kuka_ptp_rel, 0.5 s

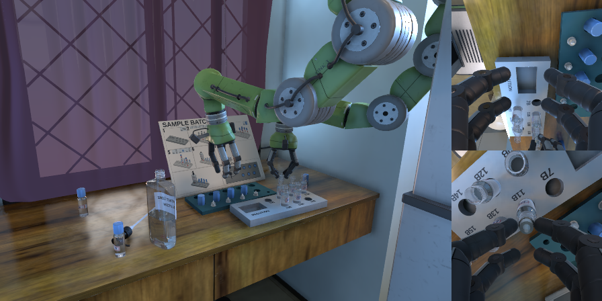R joints -25 4 16 78 138 122 107, 453 -20 861, 0 1 -100, 56 83 1, 16, tips 18 -16 147, 18 16 147, -18 15 146, -18 -15 146. L joints 12 -29 62 67 145 129 -60, 418 220 920, -1 -21 -98, 100 -5 0, 34, tips 18 25 147, 18 -25 147, -18 -25 146, -18 25 146. Torso joints 830. Base. Camera -347 646 1206, 85 -47 -25, -48 -88 1

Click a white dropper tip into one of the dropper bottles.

R: PTP_REL {A1 0.03, A2 -0.05, A3 0.04, A4 0.05, A5 -0.03, A6 0.05, A7 -0.06}
R: GRIP(20.9)
R: SET_thumb({thumb_x 0.0, thumb_y -1.0, thumb_z 0.0})
R: SET_index({index_x 0.0, index_y 1.6, index_z 0.0})
R: SET_middle({middle_x 0.0, middle_y 2.1, middle_z 1.0})
R: SET_ring({ring_x 0.0, ring_y -2.5, ring_z 1.0})
L: GRIP(33.2)
